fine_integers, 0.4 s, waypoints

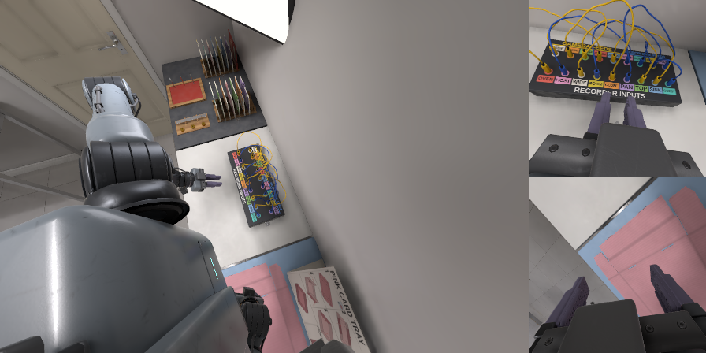R 39 -54 228, -22 17 -96, 78 -57 -28, 94. L 117 415 200, 77 -17 -62, -21 -98 0, 24. Head 64 68. Camera 185 51 994, 16 34 -93, 90 -44 0
3902,-5429,22774,-25686,-13058,1794,9400,11724,41516,19960,27278,-2934,13231,2353,11165,11869

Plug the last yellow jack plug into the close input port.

done
